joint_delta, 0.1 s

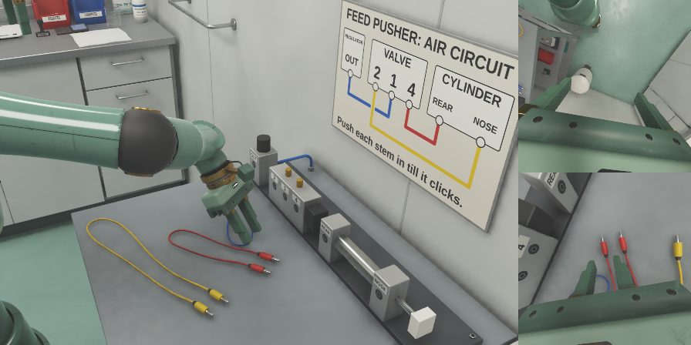R joints 84 40 -111 85 -152 92 97, 535 -346 56, 21 -45 -87, -91 -41 -1, 30. L joints 111 75 -79 119 164 -143 104, 351 358 365, 0 0 -100, 0 100 0, 110. Torso joints 398. Base. Camera 62 -979 680, 53 67 -52, 79 -62 0

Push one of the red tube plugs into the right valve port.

R496501502492501493497500 B500500500
